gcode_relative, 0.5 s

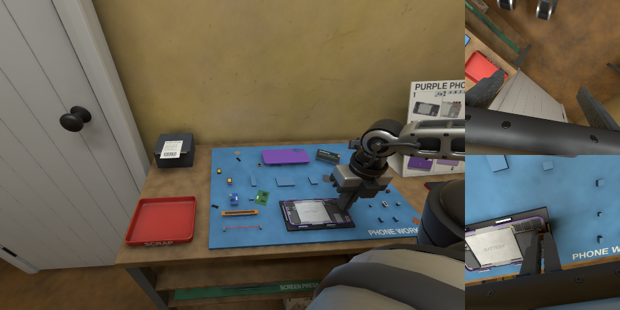R 203 -474 47, 0 0 -100, -52 -85 0, 6. L 300 150 305, 0 0 -100, 0 100 0, 110. Base. Head -35 39. Camera 110 -49 476, 63 -44 -64, -57 -82 0

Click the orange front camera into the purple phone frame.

T1 G91 G1 X0.8 Y-0.2 Z-6.9 A0.0 B0.0 C0.0 S5.9
